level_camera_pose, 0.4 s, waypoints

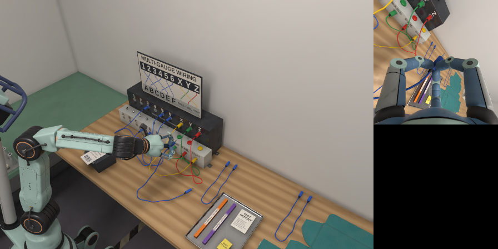R -87 884 905, 61 56 56, 79 -42 -44, 8, tips 0 -14 132, 8 4 129, -11 7 133. Base. Camera 1186, -2 65 76, 100 3 0
R478721476561556556579458456008t500500500i500500500m500500500 B500500500

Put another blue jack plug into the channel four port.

R478696474562539568577453457000t500509493i497499500m510489489
